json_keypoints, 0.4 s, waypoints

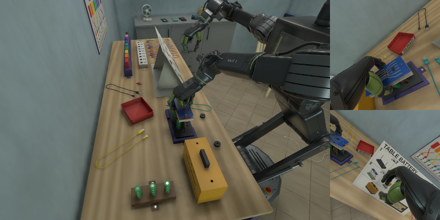R 381 -321 225, 0 3 -100, 100 0 0, 27, tips 15 26 124, 24 67 125, 6 67 125, -10 40 66, -21 39 59. L 510 -1 118, 0 0 -100, -100 -1 0, 52, tips 15 -13 124, 24 -80 125, 6 -81 125, -10 -42 56, -20 -38 54. Base. Camera 671 503 566, -13 -73 -67, -98 18 0
{"right": {"points": [381.8, -324.0, 344.9, 357.9, -320.6, 225.1, 404.4, -320.5, 224.8], "thumb": [14.7, 25.8, 124.0], "index": [23.8, 67.2, 124.9], "middle": [5.7, 67.4, 124.7], "ring": [-9.8, 40.4, 66.2], "little": [-21.0, 39.2, 59.2]}, "left": {"points": [509.9, -0.8, 238.2, 474.4, -1.7, 118.0, 546.4, -1.0, 118.3], "thumb": [14.7, -13.4, 124.3], "index": [23.8, -80.1, 125.3], "middle": [6.1, -80.5, 125.2], "ring": [-9.9, -42.3, 56.3], "little": [-20.2, -38.3, 54.0]}, "base": [0.0, 0.0, 0.000]}

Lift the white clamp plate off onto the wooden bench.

{"right": {"points": [381.8, -324.0, 344.9, 357.9, -320.6, 225.0, 404.6, -320.6, 224.8], "thumb": [14.8, 25.6, 124.0], "middle": [5.7, 67.5, 124.8], "ring": [-9.9, 40.4, 65.9], "little": [-21.1, 39.3, 58.5]}, "left": {"points": [507.0, 5.2, 287.2, 478.9, 4.4, 167.1, 535.9, 5.0, 167.3], "thumb": [16.9, -45.4, 116.5], "index": [22.5, -63.9, 122.5], "middle": [6.1, -63.2, 120.3], "ring": [-10.5, -41.9, 56.4], "little": [-19.3, -38.2, 54.4]}}
